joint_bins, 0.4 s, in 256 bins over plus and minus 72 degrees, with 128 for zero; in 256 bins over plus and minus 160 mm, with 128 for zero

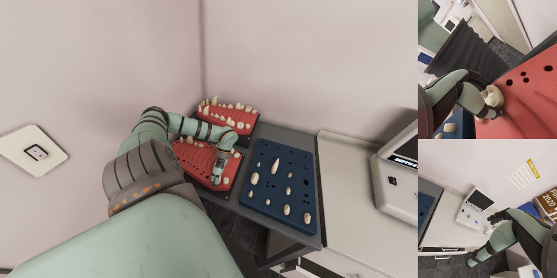R joints 142 64 -92 80 -108 112 -171, 429 -172 624, 0 0 -100, 100 0 0, 81, tips 13 -10 103, 18 89 104, 3 90 105. L joints 17 74 -43 104 -108 101 32, 250 356 20, 0 0 -100, 75 66 0, 48, tips 13 -7 104, 20 -68 105, 5 -68 105. Torso joints 443. Base. Head 58 44. Camera 35 71 609, 38 62 -69, 85 -52 0

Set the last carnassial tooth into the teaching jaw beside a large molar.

128 128 128 128 128 128 128 255 128 128 128 128 128 128 128 128 128 128 132 133 133 132 129 136 193 128 132 128 128 122 128 128 122 128 128 128 128 128 128 128
